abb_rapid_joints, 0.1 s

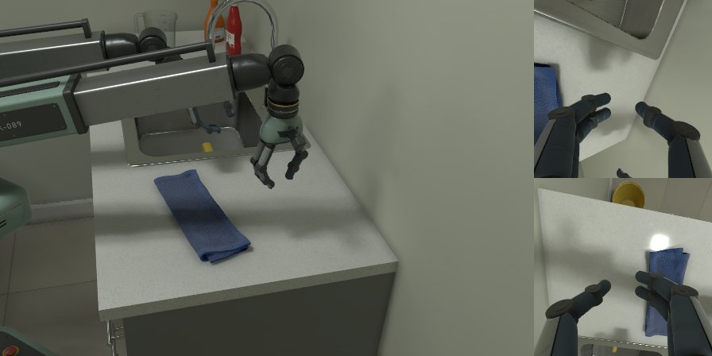R joints 56 102 261 0 -101 157, 427 -723 1069, 0 0 -100, -85 53 -1, 33, tips 0 -25 145, 12 25 146, -12 24 146. L joints -52 97 271 0 -59 -160, 570 -487 1069, 39 -48 -79, 72 -37 58, 33, tips 0 26 145, 12 -25 146, -12 -24 147. Torso joints 668. Camera -466 -1162 1717, 74 39 -55, 49 -87 5
T_ROB_R: MoveAbsJ [55.7,101.6,260.9,0.1,-101.3,156.5], vmax, fine, tool0;
T_ROB_R: g_MoveTo 32.9;
T_ROB_R: Set_thumb [0.0,-25.4,145.1];
T_ROB_R: Set_index [11.5,24.9,146.4];
T_ROB_R: Set_middle [-11.5,24.4,146.3];
T_ROB_L: MoveAbsJ [-51.7,97.0,270.9,-0.3,-58.8,-160.4], vmax, fine, tool0;
T_ROB_L: g_MoveTo 33.2;
T_ROB_L: Set_thumb [0.0,25.8,145.4];
T_ROB_L: Set_index [11.5,-24.7,146.2];
T_ROB_L: Set_middle [-11.5,-24.3,146.7];
Set_torso [667.8];

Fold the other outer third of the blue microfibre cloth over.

T_ROB_R: MoveAbsJ [55.7,101.9,263.1,0.1,-101.7,156.6], vmax, fine, tool0;
T_ROB_R: g_MoveTo 32.6;
T_ROB_R: Set_thumb [0.0,-25.7,145.1];
T_ROB_R: Set_index [11.5,25.1,146.5];
T_ROB_R: Set_middle [-11.5,25.1,146.3];
T_ROB_L: MoveAbsJ [-51.7,97.2,271.2,-0.3,-58.7,-160.4], vmax, fine, tool0;
T_ROB_L: Set_thumb [0.0,26.1,145.2];
T_ROB_L: Set_index [11.5,-25.2,146.5];
T_ROB_L: Set_middle [-11.5,-24.7,146.6];
